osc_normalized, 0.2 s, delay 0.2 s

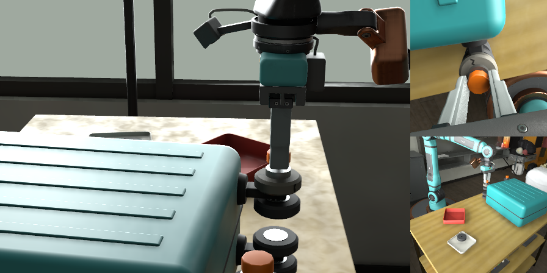R 599 142 175, 0 0 -100, -14 -99 0, 26. Camera 717 856 463, -4 -94 -35, -100 5 0

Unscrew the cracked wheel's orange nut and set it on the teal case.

[0.002, -0.001, -0.003, 0.000, 0.000, 0.000, 1.00]
